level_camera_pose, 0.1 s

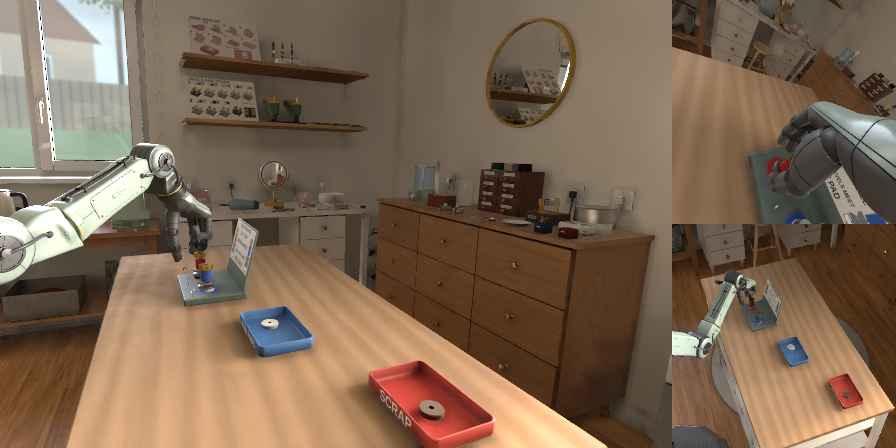R -372 258 988, 0 100 0, 31 0 95, 48, tips 20 21 149, 31 90 150, 8 87 149, -13 49 80. Base. Camera 345, 0 18 98, 100 -2 0
R407564497500600500531500595048t500500500i500500500m500500500r500500500 B500500500

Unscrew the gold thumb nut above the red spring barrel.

R416565496500600500532500595050m500503501
